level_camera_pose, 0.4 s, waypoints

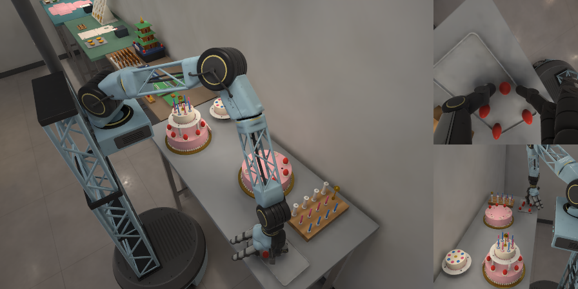R 106 1040 476, -4 100 1, -100 -4 8, 41, tips 0 -33 176, 30 116 164, 0 31 178, -30 125 157. Camera 1075, -5 69 72, 100 8 0
R527760369496600501400496508041t500500500i500500500m500500500r500500500

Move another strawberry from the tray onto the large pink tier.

R527760369496600501400496508031t500506499i500508492m500497500r500500501
